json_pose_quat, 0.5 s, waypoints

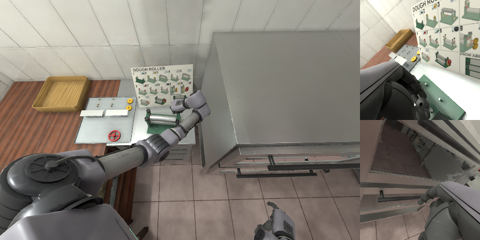R 390 -290 218, 0 0 -100, 100 0 0, 62, tips 15 -6 124, 25 99 125, 5 44 74, -11 40 66, -27 37 59. L 533 363 173, -1 0 -100, 39 -92 0, 16, tips 15 -31 124, 22 -62 125, 5 -62 125, -12 -43 56, -28 -40 51. Base. Head 43 63. Camera 206 43 939, 33 31 -89, 68 -73 0
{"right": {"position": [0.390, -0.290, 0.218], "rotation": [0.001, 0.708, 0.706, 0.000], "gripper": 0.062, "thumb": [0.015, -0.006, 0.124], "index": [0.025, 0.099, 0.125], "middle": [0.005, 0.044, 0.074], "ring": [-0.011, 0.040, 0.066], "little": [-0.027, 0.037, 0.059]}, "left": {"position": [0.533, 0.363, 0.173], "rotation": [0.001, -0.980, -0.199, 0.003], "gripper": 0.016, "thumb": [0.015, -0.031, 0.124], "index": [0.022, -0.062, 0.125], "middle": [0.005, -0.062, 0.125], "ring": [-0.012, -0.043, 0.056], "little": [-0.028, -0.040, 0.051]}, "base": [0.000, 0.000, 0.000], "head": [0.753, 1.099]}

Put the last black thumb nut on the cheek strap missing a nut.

{"right": {"rotation": [0.002, 0.709, 0.705, 0.001], "gripper": 0.063, "index": [0.025, 0.098, 0.125], "little": [-0.027, 0.038, 0.059]}, "left": {"position": [0.533, 0.364, 0.159], "rotation": [0.000, -0.980, -0.198, 0.002], "gripper": 0.002, "thumb": [0.018, -0.056, 0.113], "index": [0.021, -0.048, 0.120], "middle": [0.005, -0.048, 0.119], "ring": [-0.012, -0.042, 0.056], "little": [-0.027, -0.040, 0.052]}, "base": [0.000, -0.001, -0.001]}
